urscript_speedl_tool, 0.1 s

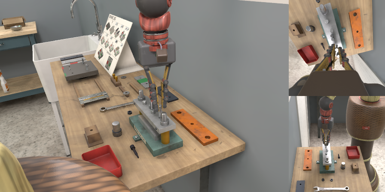R 16 336 610, 0 100 0, 99 0 16, 11. Camera 483, -4 46 89, 100 8 0

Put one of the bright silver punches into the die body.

speedl(in_tool([0.003, 0.000, 0.080, 0.00, 0.00, 0.00]), a=5)
rq_move(255)
